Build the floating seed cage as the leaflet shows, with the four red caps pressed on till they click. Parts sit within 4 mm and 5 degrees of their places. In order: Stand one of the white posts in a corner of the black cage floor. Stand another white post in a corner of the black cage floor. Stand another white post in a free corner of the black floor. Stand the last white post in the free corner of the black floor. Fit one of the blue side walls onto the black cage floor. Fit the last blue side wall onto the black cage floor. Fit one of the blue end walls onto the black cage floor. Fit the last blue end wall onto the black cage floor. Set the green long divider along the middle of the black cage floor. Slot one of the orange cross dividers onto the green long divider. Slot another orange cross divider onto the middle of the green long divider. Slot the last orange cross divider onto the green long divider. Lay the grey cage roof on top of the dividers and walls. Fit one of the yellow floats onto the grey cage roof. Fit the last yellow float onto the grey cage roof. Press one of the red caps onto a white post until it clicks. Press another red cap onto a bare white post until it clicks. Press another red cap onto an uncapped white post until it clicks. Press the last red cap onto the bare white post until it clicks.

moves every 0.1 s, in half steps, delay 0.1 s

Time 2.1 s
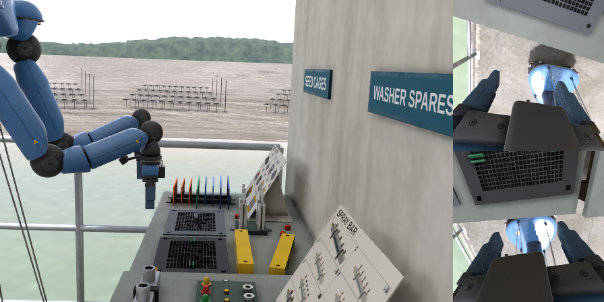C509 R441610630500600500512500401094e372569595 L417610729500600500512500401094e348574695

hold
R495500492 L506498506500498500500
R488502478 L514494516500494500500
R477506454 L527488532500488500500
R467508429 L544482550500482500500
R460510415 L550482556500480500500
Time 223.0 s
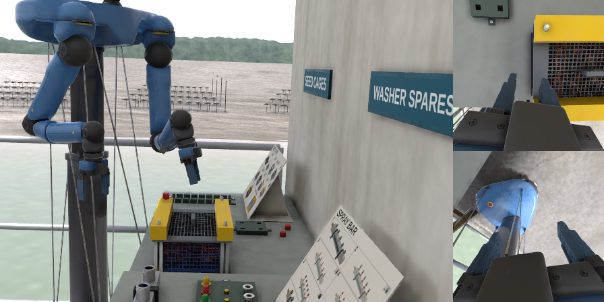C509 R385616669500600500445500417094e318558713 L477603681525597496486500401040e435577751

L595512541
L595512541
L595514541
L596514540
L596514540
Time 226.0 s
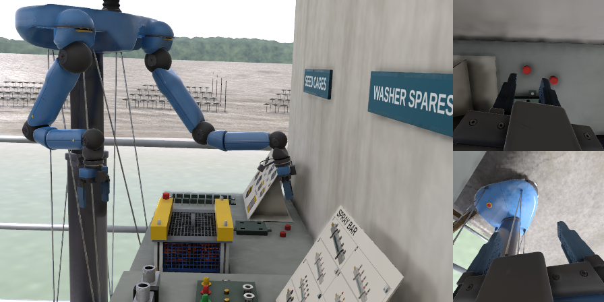C509 R385624669500600500445500417094e318565713 L567625717526597496486500401040e478568749

R500538500e500540500 L500536500e500540500
R500536500e500540500 L500536500e500540500
R500534500e500540500 L500534500e500540500
R500526500e500540500 L500526500e500540500
hold
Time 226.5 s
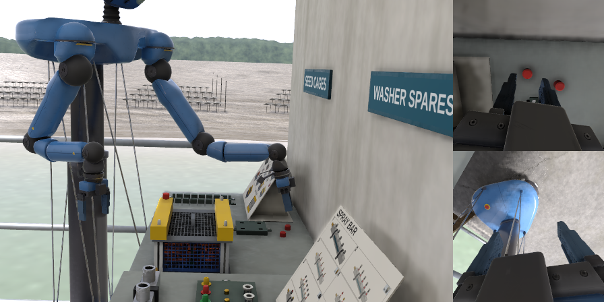C509 R385636669500600500445500417094e318576713 L567636717526597496486500401040e478579749

hold
hold
hold
hold
L500512500
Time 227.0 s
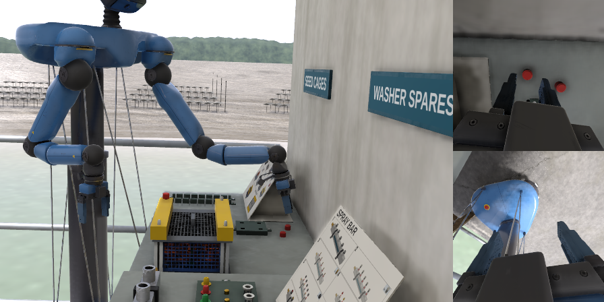C509 R385637669500600500445500417094e318579713 L567638717526597496486500401040e478581749

L500528500
L499548502
L500562500
L500560500
L500548500
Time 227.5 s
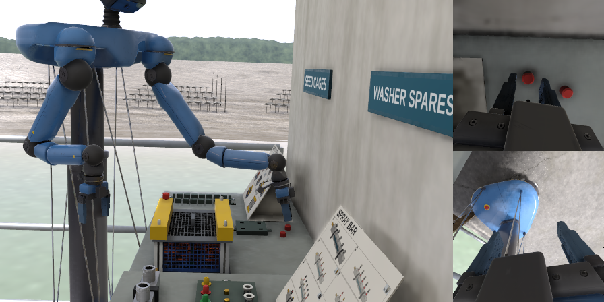C509 R385637669500600500445500417094e318579713 L567648717525597497486500401040e479581749

L497532501
L497516501
L500506500
hold
hold
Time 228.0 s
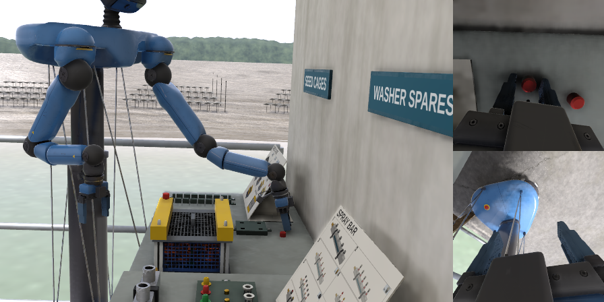C509 R385637669500600500445500417094e318579713 L567656717525597496486500401040e480580749

L500498500500500500460
hold
hold
hold
hold
hold
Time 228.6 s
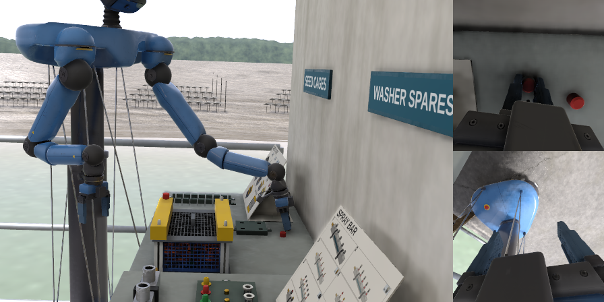C509 R385637669500600500445500417094e318579713 L567656717525597497486500401023e480580749

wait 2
L500498500
L500488500
L500474500
L498456499
L498442499
L499450502
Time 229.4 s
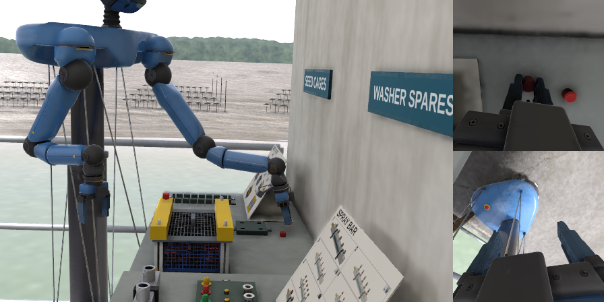C509 R385637669500600500445500417094e318579713 L567648717526597496486500401023e479581749

L500466500
L500484500
R500500500
hold
hold
L487490491500502500500
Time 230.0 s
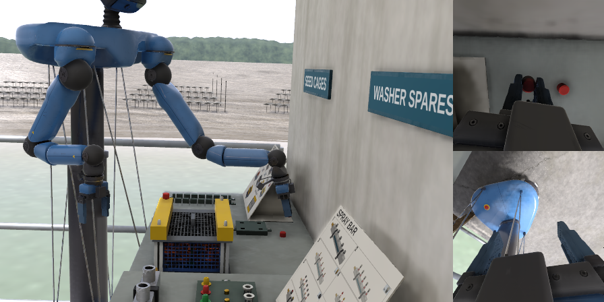C509 R385637669500600500445500417094e318579713 L567642717525597497486500401023e478582749

L472480480500506500500
L452466464500512500500
L431454451500516500500
L421450445500518500500
L418450443502518501500
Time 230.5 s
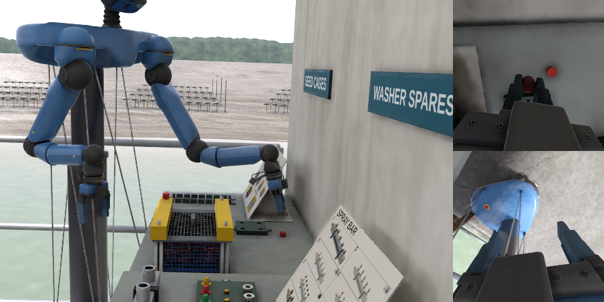C509 R385637669500600500445500417094e318579713 L557635710526597494478500402023e470586749

L418450443501520503500
L418450443499520502500
L418450443500520500500
L417450444502520501500
L415450443499520502500
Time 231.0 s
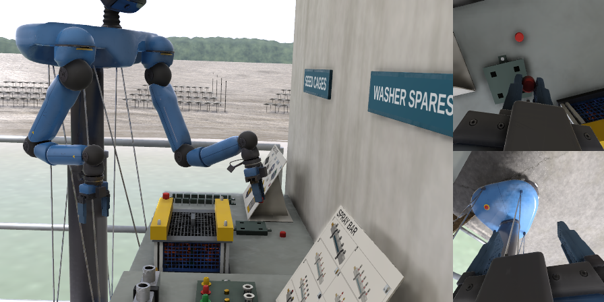C509 R385637669500600500445500417094e318579713 L534621694524597490460501408023e459590746

L415454443499518502500
L415460441502518501500
L415468441502520501500
L421482445499518502500
L435496454499512502500
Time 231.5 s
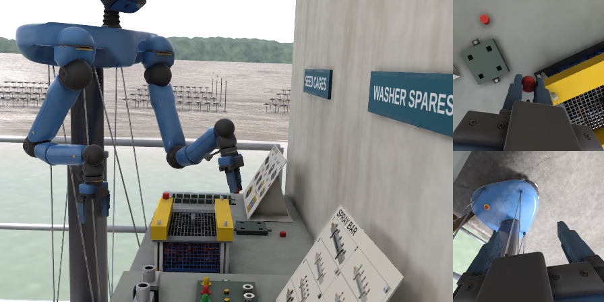C509 R385637669500600500445500417094e318579713 L510609678522597486444501417023e452591740

L458502469500508500500
L477504483
L492502495499502502500
hold
hold
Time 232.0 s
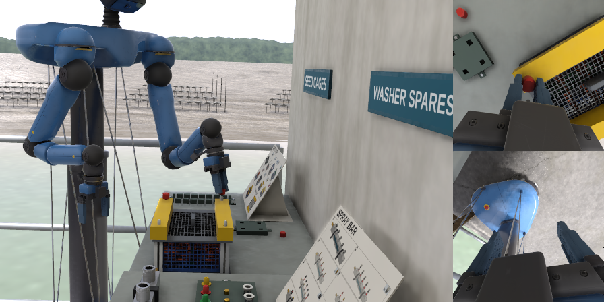C509 R385637669500600500445500417094e318579713 L499609671520597485438500421023e449591738

hold
L500500500
L500504500
L500510500
L500512500
L499510502
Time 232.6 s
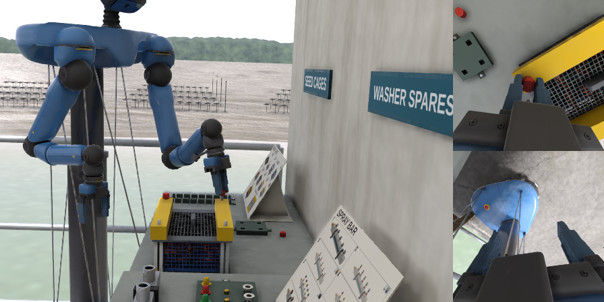C509 R385637669500600500445500417094e318579713 L499610671520597484438500421023e449591738

L499510502
L500510500
L500508500
hold
hold
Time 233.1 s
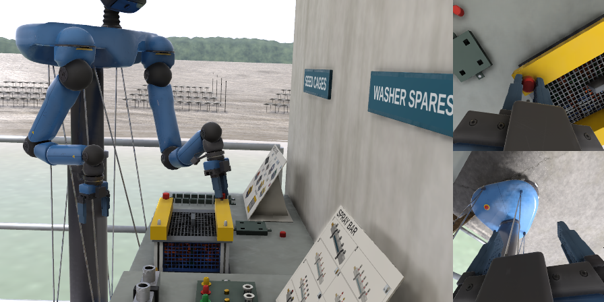C509 R385637669500600500445500417094e318579713 L499613671520597484438500421023e448592739

L500500500
L500506500
L500510500
L500512500
L500518500
